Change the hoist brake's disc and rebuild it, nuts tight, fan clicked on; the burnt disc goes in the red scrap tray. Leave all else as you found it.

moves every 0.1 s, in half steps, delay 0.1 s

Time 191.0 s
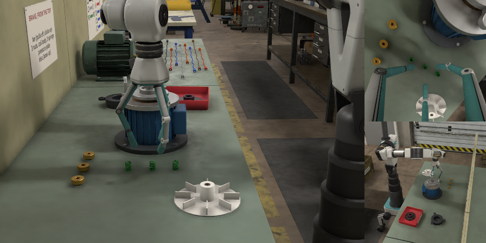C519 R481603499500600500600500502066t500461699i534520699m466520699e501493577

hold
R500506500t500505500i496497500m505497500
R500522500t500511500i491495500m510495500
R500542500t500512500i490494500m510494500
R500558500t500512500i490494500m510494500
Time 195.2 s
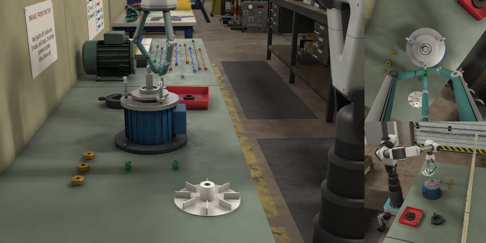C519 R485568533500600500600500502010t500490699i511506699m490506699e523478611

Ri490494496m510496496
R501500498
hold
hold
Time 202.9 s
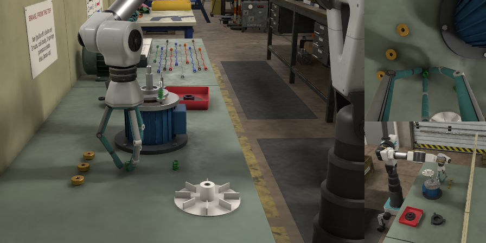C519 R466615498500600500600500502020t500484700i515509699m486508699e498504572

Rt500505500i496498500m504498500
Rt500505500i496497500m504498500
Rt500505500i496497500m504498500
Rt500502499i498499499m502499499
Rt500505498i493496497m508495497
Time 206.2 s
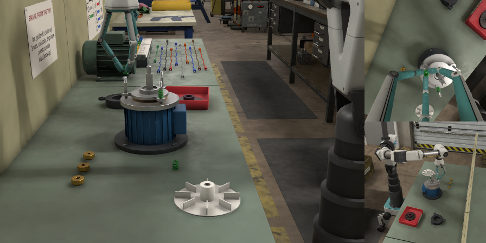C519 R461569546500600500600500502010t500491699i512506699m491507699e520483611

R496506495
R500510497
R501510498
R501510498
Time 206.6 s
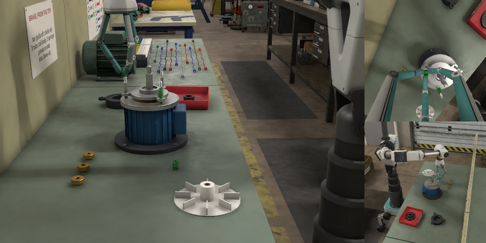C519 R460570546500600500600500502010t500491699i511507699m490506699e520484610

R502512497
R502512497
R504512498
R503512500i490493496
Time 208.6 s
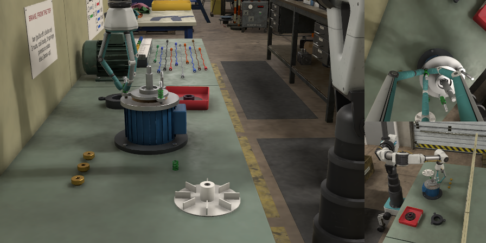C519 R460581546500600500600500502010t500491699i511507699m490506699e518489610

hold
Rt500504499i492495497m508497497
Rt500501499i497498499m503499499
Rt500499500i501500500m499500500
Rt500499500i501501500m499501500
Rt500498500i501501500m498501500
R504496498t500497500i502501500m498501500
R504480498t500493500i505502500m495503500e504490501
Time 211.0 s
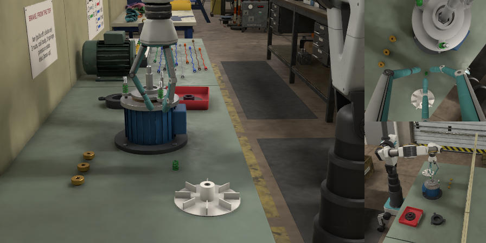C519 R488588508500600500600500502030t500478700i519510699m482511699e507484586

R539604447e466546440
R526590467
R515572481
R507544493
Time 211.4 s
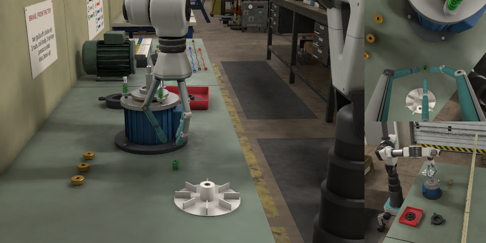C519 R494604500500600500600500502030t500478700i519510699m482511699e502491577

hold
hold
hold
hold
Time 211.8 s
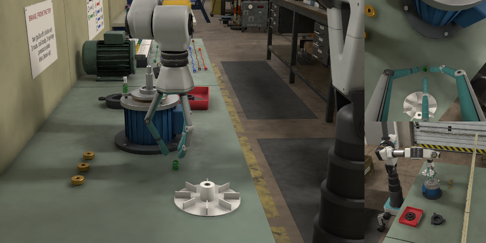C519 R494608499500600500600500502030t500478700i519510699m482511699e501492577

R500518500
R497534500
R497544500
R498540499
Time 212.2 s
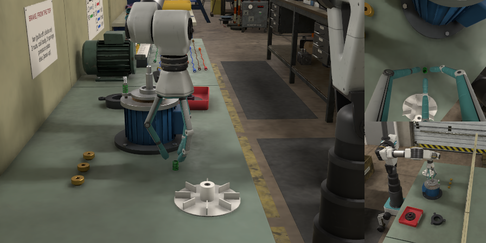C519 R494612499500600500600500502030t500478700i519510699m482511699e501495576

R501526498
hold
hold
hold
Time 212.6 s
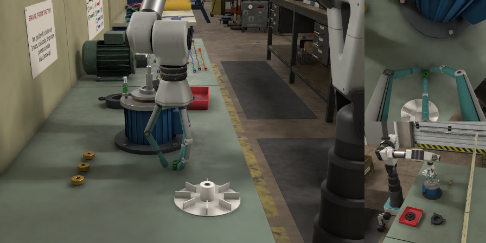C519 R494616499500600500600500502030t500478700i519510699m482511699e500497575

hold
Rt500505500i496498501m503498501
hold
Rt500506500i496498500m504497500
Rt500505500i495497500m505497500
Rt500505500i495497500m505497500
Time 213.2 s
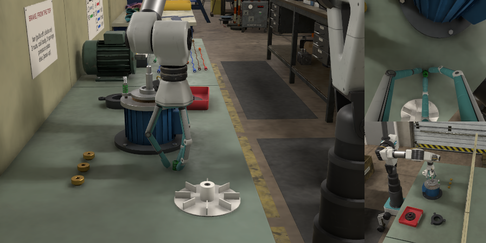C519 R494616499500600500600500502020t500485700i515508700m486508700e500497575

Rt500506500i495498500m505497500
Rt500506500i495497500m505497500
Rt500503499i495497498m505497498
Rt500506497i490493495m510494495
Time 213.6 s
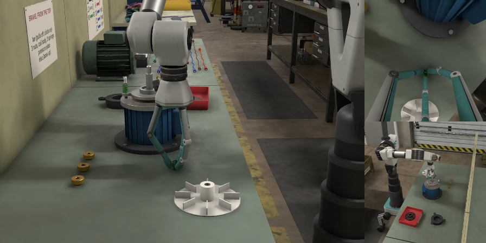C519 R494616499500600500600500502011t500489700i511507701m489506701e500497575

Rt500508496i488493494m512493494
R503490500i489494495
R503478500m510495496
R502452501i489494496
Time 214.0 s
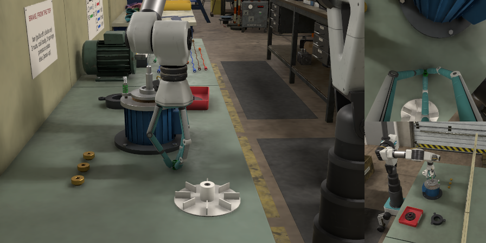C519 R494615499500600500600500502010t500489699i511506699m490505699e500496576

R501422506
R500394514
R498374528e535432554
R495366545e546428571
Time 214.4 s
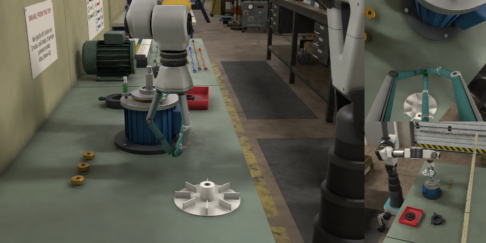C519 R494603501500600500600500502010t500490699i511506699m491506699e504488581

R495366563
R491374579
R489384592
R486398605
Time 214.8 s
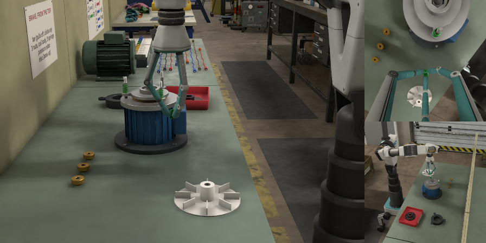C519 R492582511499600500600501502010t500490699i511506699m491506699e513479595

R486408615
R485422623
R483434629e580504602
R481450636e582512599
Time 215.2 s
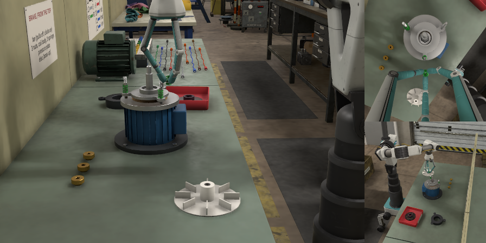C519 R489568530500600499600500502010t500490699i511506699m491506699e525477613

R482464638e580524592
R484484628e572532582
R487506610e557534564
R489524578
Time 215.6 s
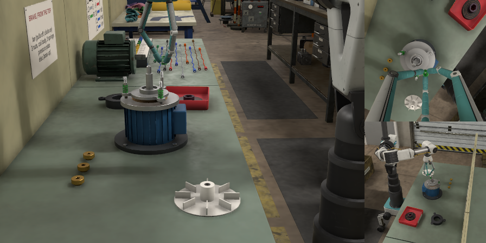C519 R486563552500600499600500502010t500490699i511506699m491506699e537481627

R495534545
R499530519
R499520504
R501508498
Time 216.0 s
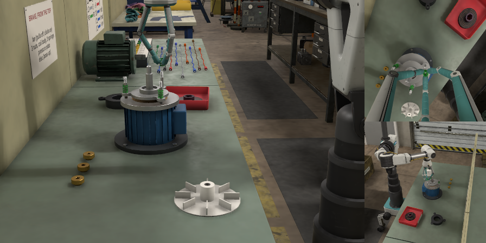C519 R485568560500600500600500502010t500490699i511506699m491506699e539484630

hold
hold
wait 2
R500498497
R498502496
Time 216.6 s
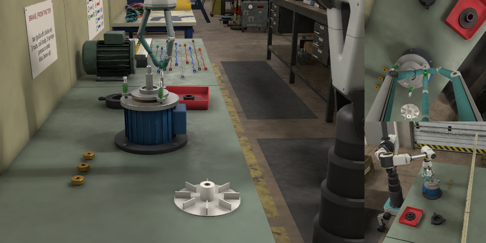C519 R484569560500600500600500502010t500490699i511506699m491506699e539484630

R498506496i488495495m510494496
R500510497
R501510498
R502512497
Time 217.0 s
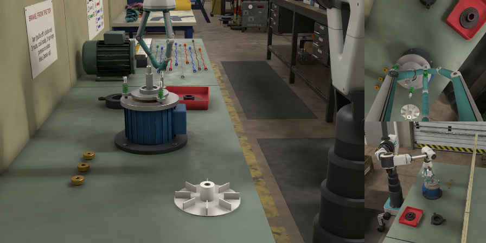C519 R484570560500600500600500502010t500490699i510506699m490506699e538485629

R504512498
R504512498
R503512500
R501512498
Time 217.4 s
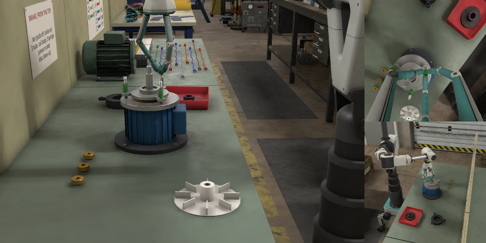C519 R484573560500600500600500502010t500490699i510506699m490506699e538486629

R502512497
R502512497i489493496m511495496
R502512497
R501512498
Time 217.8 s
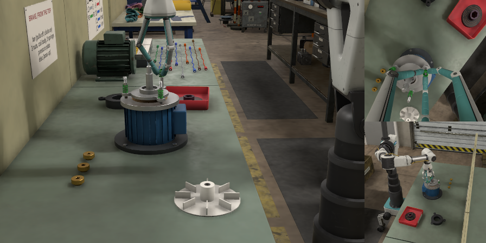C519 R484575560500600500600500502010t500490699i511506699m491506699e537487629

R501512498
R501512498
R502512497
R502512497
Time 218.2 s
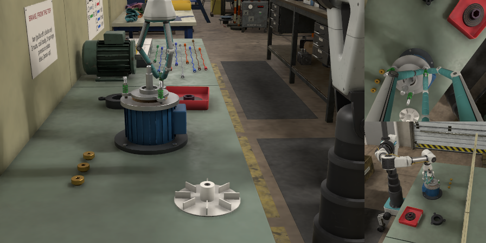C519 R484577560500600500600500502010t500490699i511506699m491506699e537488629

R502512497
R501512498
R503510500
R503510500
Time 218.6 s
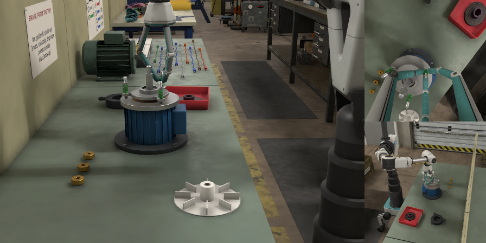C519 R484580560500600500600500502010t500490699i511506699m491506699e536489629

R503512500
R502510497
hold
Rt501506498i488495496m510493496
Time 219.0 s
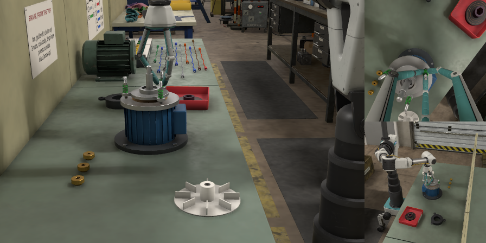C519 R484581560500600500600500502010t500490699i511506699m491506699e536489629

hold
hold
Rt500503499i494497498m505497498
Rt500501500i500499500m500501500
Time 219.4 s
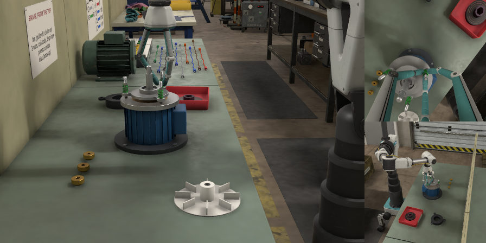C519 R484581560500600500600500502011t500489699i511506699m490506699e536489629

Rt500499500i501500500
Rt500499500i502501500m499501500
Rt500498500i502501500m498501500
R501496498t500497500i502501500
R501480498t500491500i507504500m493504500
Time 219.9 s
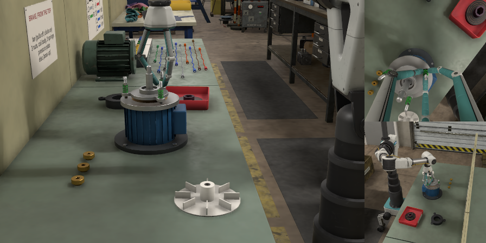C519 R484582560500600500600500502015t500487699i513507700m488507700e536489629

R501458498t500487500i511506500m488506500e512484504
R503428500t500484500i514508500m485508500
R503408500t500483500i515509500m485509500
R503404500t500483500i515509500m485509500
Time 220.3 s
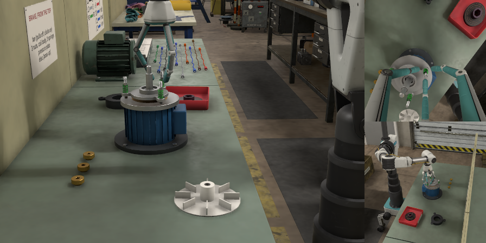C519 R484575560500600500600500502048t500470699i527515700m474515700e538486629

R498416506500504500500t500483500i515509500m485509500
R486438527500514500500t500483500i515509500m485508500
R473460552500524500500t500483500i515509500m485508500
R458484581500532500500t500487500i511507500m488507500e527508521
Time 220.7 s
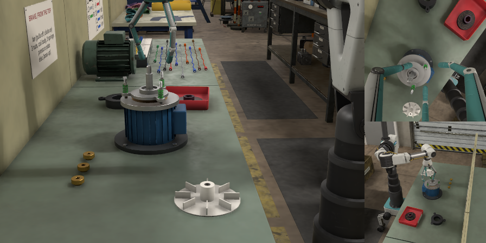C519 R483562562500600500600500498093t500447699i546527700m455526700e541484631

R446502601500538500500
R441516612500540500500t500497500
R438526617502542501500
R438534617503542500500e508544520
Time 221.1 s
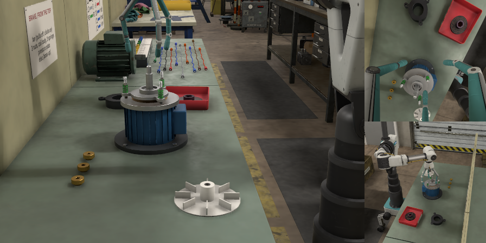C519 R474563578500600499598500478114t500437699i555532700m445532700e544487634

R439542616503542500500
R440548614502542501500
R441552612502542501500
R444556612502542501500
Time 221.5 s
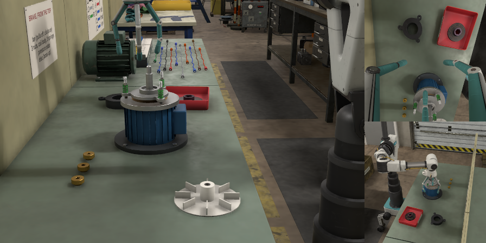C519 R463570597500600499590499456114t500436699i555532700m445532700e544493636

R444562608502542501500
R445570603502542501500
R447578600502542501500
R452586593502542501500
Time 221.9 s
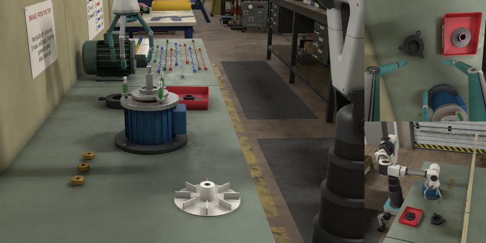C519 R454580614501600499577499436114t500436699i555532700m445532700e540498635

R456594584502542501500
R465600568500540503500
R475602550502536504500
R485588531503526502500
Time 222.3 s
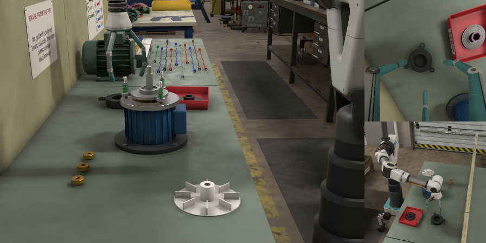C519 R447596628501600499560499420114t500436699i555532700m445532700e534506632

R494570515
R499542504502506501500
hold
hold
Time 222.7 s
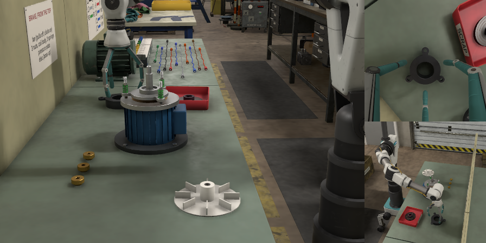C519 R445607631500600500553500415114t500436699i555532700m445532700e532510631

hold
hold
R502516497
R502532497
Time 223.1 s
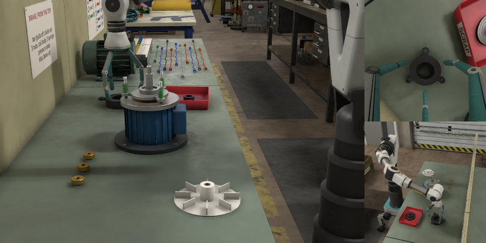C519 R445608631500600500553500415114t500436699i555532700m445532700e532511631

R501540496
R501536496
R502524497
hold
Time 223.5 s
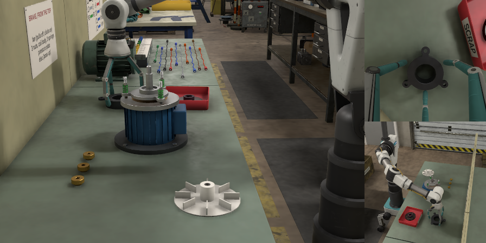C519 R445615631500600500553500415114t500436699i555532700m445532700e531514630

hold
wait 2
Rt500503500i499499500m502499500
Rt500505500i497498500m503498500
Rt500505500m503498500
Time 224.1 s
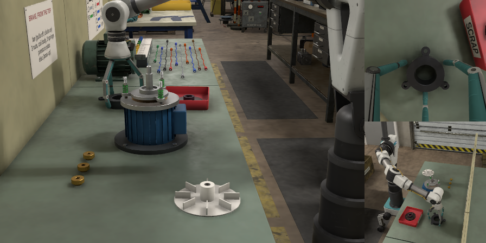C519 R445615631500600500553500415110t500439699i554531700m447531700e531514630

Rt500505500i497498500m504498500
Rt500505500i497498500m504498500
Rt500505500i497498500m504498500
Rt500505500i496498500m504498500
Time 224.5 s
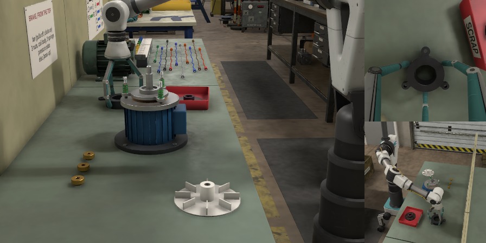C519 R445615631500600500553500415098t500446699i549528700m452528700e531514630

Rt500501500i496498500m504498500
Rt500499500i496498500m499500500
Rt500509499i490494499m510493499
Rt500528497i469482495m532481495
Rt500544491i450471486m552470485
R502494497t500546489i445468483m556468482
R502482497i445467483
R503466495500498500500t500543490i444466482m556467482
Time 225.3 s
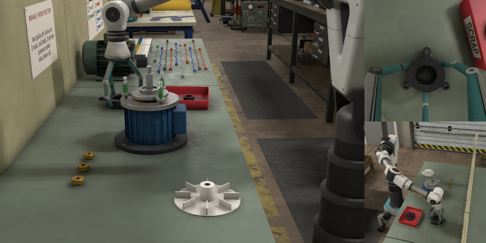C519 R445615631500600500553500415093t500450698i547529699m454528699e531514630

R505436489500484500500t500542491i444465482
R509408480499466502500
R516382460500448503500
R523374443502436501500
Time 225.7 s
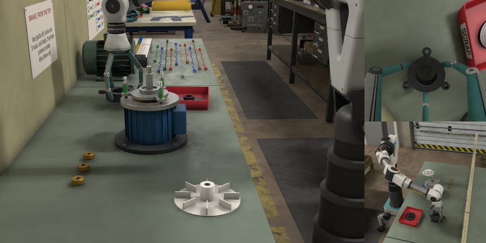C519 R446605629500600500565500424093t500450698i547528699m454528699e534509632

R529376423500430500500
R536384410501426498500
R540394401500426500500
R542402395500426500500
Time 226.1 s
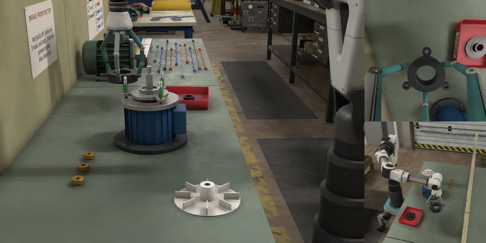C519 R450587616499600500589501455093t500450698i547528699m454528699e538502634

R543410389500426500500
R544414384501426498500e502468494
R546422381501426498500e495468489
R547426377500426497500e489470485
